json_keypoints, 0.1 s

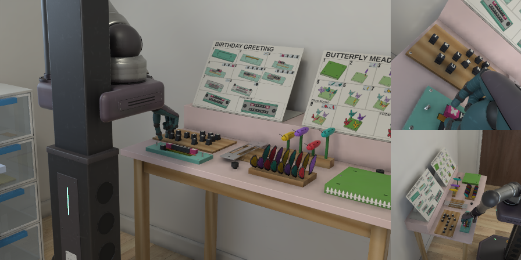R 386 118 59, 2 1 -100, 100 -3 2, 9, tips 15 30 124, 15 64 126, 7 43 71, -10 40 62, -22 40 57. Base. Camera -1005 -1055 589, 77 57 -27, 60 -80 2
{"arm": {"points": [384.2, 117.3, 178.6, 371.7, 118.7, 58.4, 400.4, 117.9, 58.8], "thumb": [14.6, 29.9, 124.1], "index": [15.0, 63.9, 125.5], "middle": [6.5, 43.4, 71.5], "ring": [-10.1, 40.2, 62.2], "little": [-21.5, 39.8, 57.3]}, "base": [0.0, 0.0, 0.000]}

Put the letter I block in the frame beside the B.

{"arm": {"points": [439.0, 150.3, 181.0, 426.3, 151.4, 60.8, 455.2, 151.0, 61.2], "thumb": [14.8, 30.3, 124.2], "index": [14.6, 63.7, 125.5], "middle": [5.7, 43.6, 73.9], "ring": [-10.1, 40.2, 64.2], "little": [-21.4, 39.7, 59.0]}, "base": [-0.1, -0.2, 0.000]}
